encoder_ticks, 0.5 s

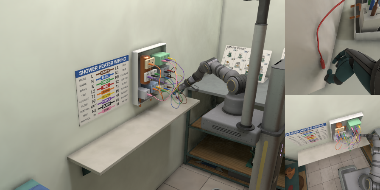R joints 26 75 -21 55 -92 -54 20, 622 -267 31, 52 -28 -81, 48 88 0, 12, tips 14 22 91, 14 57 91, 5 36 62. Torso joints 589. Base. Camera -478 1497 835, 59 -72 -37, -77 -63 1
2342,2903,1807,2670,1004,1429,2272,12,14,22,91,14,57,91,5,36,62,589,0,0,2048

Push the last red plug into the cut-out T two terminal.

2335,2918,1835,2714,1065,1500,2222,12,14,22,91,14,56,91,5,36,62,589,0,0,2048
